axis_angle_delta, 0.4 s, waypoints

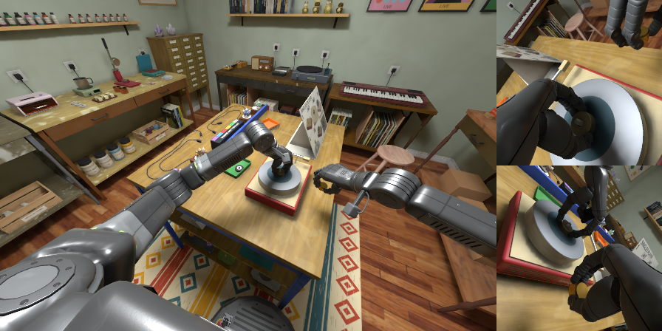R 502 -87 126, 32 9 -94, 53 81 26, 18, tips 14 30 124, 23 60 124, 7 67 125, -10 43 56, -22 41 51. L 542 71 114, 0 0 -100, -81 58 0, 29, tips 15 -25 124, 24 -69 125, 7 -70 125, -10 -40 60, -21 -40 54. Base. Camera 58 28 578, 69 25 -68, 34 -94 0

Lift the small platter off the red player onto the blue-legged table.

right position: 0.0 0.0 0.0; gripper: 0.3; thumb: -0.1 1.1 -0.3; index: 0.0 -0.1 0.0; middle: 0.0 -1.1 -0.4; ring: 0.0 0.0 0.0; little: 0.0 0.0 0.0
left position: 0.0 0.0 1.4; rotation: 0.94 0.05 0.32 0.1; gripper: 1.5; thumb: 0.2 -2.4 -0.7; index: -0.2 1.2 -0.3; middle: -0.1 1.3 -0.4; ring: 0.0 -0.1 -0.3; little: 0.0 -0.1 -0.3
base: 0.0 0.0 0.0
